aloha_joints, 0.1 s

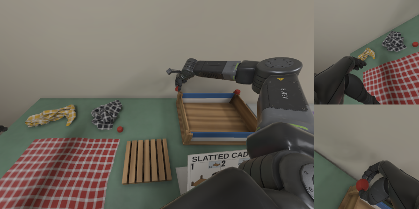R joints 100 59 -115 82 64 -50 60, 576 -434 157, 0 0 -100, 92 -39 0, 27, tips 16 24 124, 25 67 126, 7 65 125, -10 43 56, -22 42 51. L joints 77 82 -56 123 81 -76 31, 400 338 314, 0 0 -100, -98 17 0, 96, tips 15 12 123, 21 -106 124, 4 -106 125, -13 -107 122, -28 -104 102. Torso joints 391. Base. Head -25 45. Camera 65 -34 626, 64 -30 -71, -42 -91 0
[1.337, 1.435, -0.972, 2.141, 1.414, -1.334, 0.535, 1.00, 0.015, 0.012, 0.123, 0.021, -0.106, 0.124, 0.004, -0.106, 0.125, -0.013, -0.107, 0.122, -0.028, -0.104, 0.102, 1.737, 1.025, -2.014, 1.432, 1.124, -0.876, 1.050, 0.28, 0.016, 0.024, 0.124, 0.025, 0.067, 0.126, 0.007, 0.065, 0.125, -0.010, 0.043, 0.056, -0.022, 0.042, 0.051, 0.391, 0.000, 0.000, 0.000, -0.438, 0.784]

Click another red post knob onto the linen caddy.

[1.336, 1.435, -0.972, 2.141, 1.414, -1.333, 0.534, 1.00, 0.015, 0.012, 0.123, 0.021, -0.106, 0.124, 0.004, -0.106, 0.125, -0.013, -0.107, 0.122, -0.028, -0.104, 0.102, 1.711, 1.043, -2.013, 1.411, 1.111, -0.857, 1.060, 0.13, 0.020, 0.057, 0.112, 0.021, 0.045, 0.119, 0.006, 0.052, 0.120, -0.011, 0.042, 0.056, -0.022, 0.042, 0.051, 0.391, 0.000, 0.000, 0.000, -0.438, 0.785]
